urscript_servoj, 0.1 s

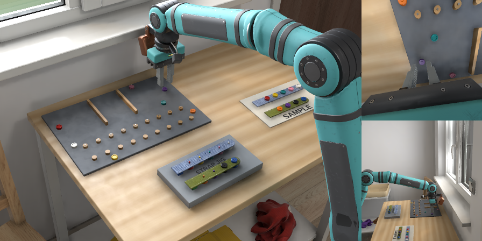R joints 14 21 87 0 72 3, 833 -193 45, 0 0 -100, 30 95 0, 25. Base. Camera 91 809 923, 43 -64 -64, -81 -59 4
servoj([0.2450, 0.3671, 1.5159, 0.0023, 1.2508, 0.0593])
rq_move(198)
set_base([0.000, 0.000, 0.0000])

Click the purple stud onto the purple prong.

servoj([0.2447, 0.3692, 1.5209, 0.0025, 1.2439, 0.0597])
